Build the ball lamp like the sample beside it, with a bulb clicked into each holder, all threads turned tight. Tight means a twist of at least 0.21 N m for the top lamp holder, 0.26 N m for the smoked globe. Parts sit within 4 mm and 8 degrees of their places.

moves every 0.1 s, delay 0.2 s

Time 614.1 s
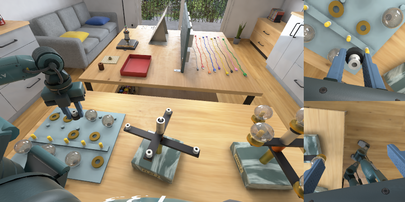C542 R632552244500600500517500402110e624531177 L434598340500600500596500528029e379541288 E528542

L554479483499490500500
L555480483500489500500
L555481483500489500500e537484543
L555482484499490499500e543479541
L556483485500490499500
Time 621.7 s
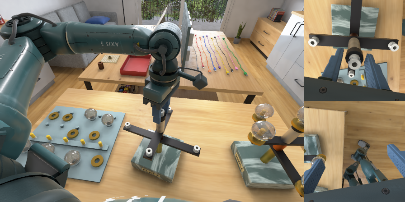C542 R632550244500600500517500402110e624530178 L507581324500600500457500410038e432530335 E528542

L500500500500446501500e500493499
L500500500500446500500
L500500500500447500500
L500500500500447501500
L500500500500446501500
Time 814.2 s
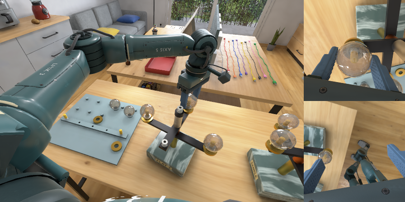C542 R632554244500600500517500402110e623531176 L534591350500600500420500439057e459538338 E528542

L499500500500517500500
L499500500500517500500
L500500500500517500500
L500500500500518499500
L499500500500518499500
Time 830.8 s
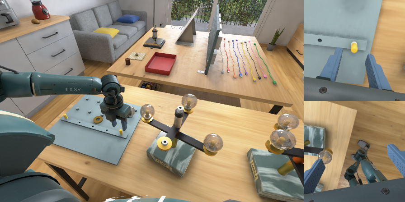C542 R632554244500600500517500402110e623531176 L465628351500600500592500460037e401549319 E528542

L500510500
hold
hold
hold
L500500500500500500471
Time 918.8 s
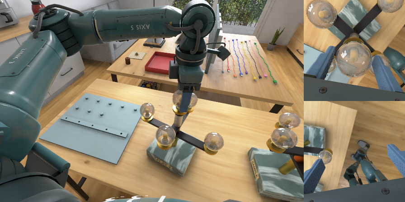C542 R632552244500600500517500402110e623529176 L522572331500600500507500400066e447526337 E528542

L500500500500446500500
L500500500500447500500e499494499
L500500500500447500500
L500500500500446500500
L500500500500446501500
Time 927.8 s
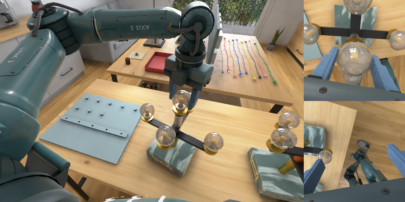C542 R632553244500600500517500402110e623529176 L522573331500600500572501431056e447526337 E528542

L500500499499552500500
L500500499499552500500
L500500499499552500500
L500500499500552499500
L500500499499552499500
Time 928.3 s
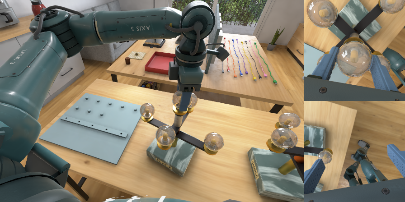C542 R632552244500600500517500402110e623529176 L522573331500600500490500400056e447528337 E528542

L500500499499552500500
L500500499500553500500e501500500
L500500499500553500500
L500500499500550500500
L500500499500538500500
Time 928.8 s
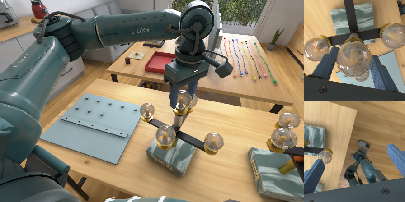C542 R632552244500600500517500402110e623529176 L522573331500600500412500452056e447530337 E528542

L500500499500526500500
L500500499499520500500
L500500499499519500500
L500500499500518500500
L500500499500517500500
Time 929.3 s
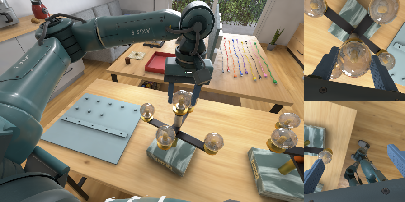C542 R632552244500600500517500402110e623529176 L522573331500600500401500515056e448531338 E528542

L500500499500513500500
L500500500500494500500
hold
hold
hold
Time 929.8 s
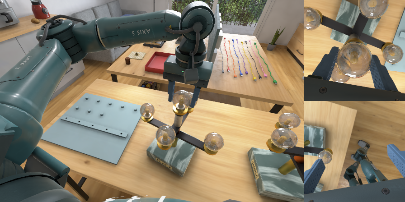C542 R632552244500600500517500402110e623529176 L522573331500600500406500533055e448532338 E528542

hold
L500500501500502500496
L500500501500505500500
L500500501500506500500
L500500501500506500500
hold
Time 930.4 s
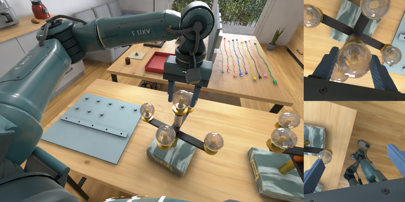C542 R632552244500600500517500402110e623529177 L522573331500600500406500534055e448532338 E528542

hold
L500500501500503500500
L500500501500504500500
L500500501500504500500
L500500501500504500500
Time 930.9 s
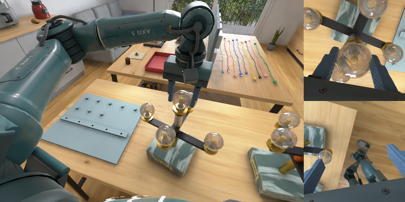C542 R632552244500600500517500402110e623529177 L522573331500600500408500539055e448532338 E528542

hold
hold
L500500501500503500500
L500500501500504500500
L500500501500505500500
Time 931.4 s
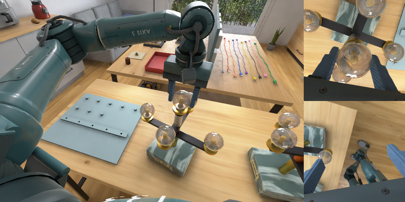C542 R632552244500600500517500402110e623529177 L522573331500600500409500542055e448532338 E528542

L500500501500505500500
hold
hold
L500500501500504500500
L500500501500507500500
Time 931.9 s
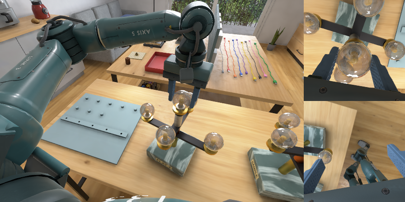C542 R632552244500600500517500402110e623529177 L522573331500600500412500547055e448532338 E528542

L500500501500509500500
L500500501500509500500
L500500501500506500500
hold
hold
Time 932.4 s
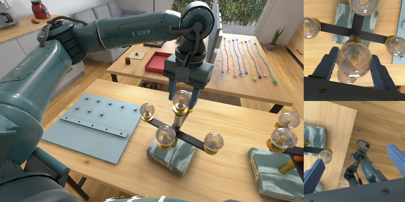C542 R632552244500600500517500402110e623529177 L522573331500600500417500556055e448533338 E528542

L501500501500502500515
hold
L500499500
hold
hold
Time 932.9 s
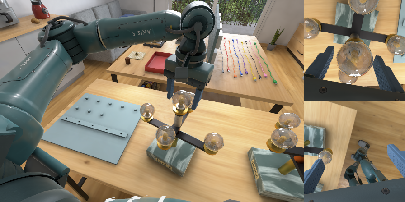C542 R632552244500600500517500402110e623529176 L522573331500600500418500557070e448533338 E528542

hold
L500492500500500500540
L500483500
L500479500e500482498
L500478500e498478497
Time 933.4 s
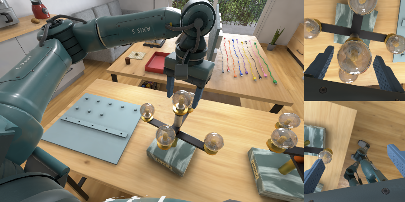C542 R632552244500600500517500402110e623529176 L522570331500600500418500557074e448532338 E528542

L496471496e496474495
L490466490e491471493
L481470481e484476493
L475478475
L476487476
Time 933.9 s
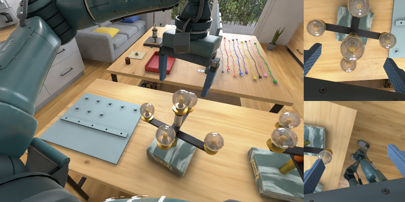C542 R632552244500600500517500402110e623529176 L519555328500600500418500557110e446519336 E528542

L481493481
L490497489
hold
hold
hold
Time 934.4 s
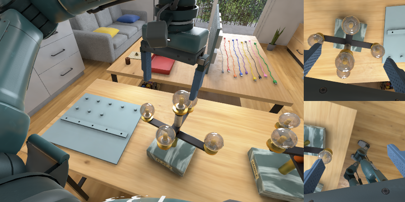C542 R632552244500600500517500402110e623529177 L509550319500600500418500558110e438516334 E528542

hold
hold
hold
hold
hold
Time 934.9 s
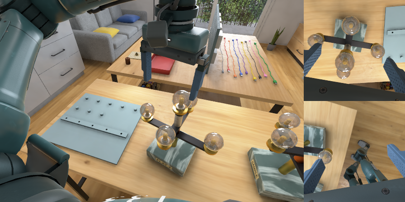C542 R632552244500600500517500402110e623529176 L509550319500600500418500558110e438516334 E528542

hold
hold
hold
hold
hold
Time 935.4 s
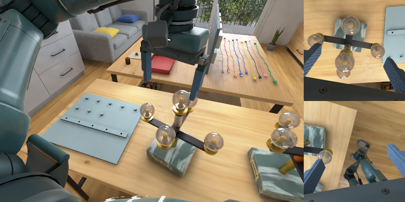C542 R632552244500600500517500402110e623529176 L509550319500600500418500558110e438516334 E528542

done
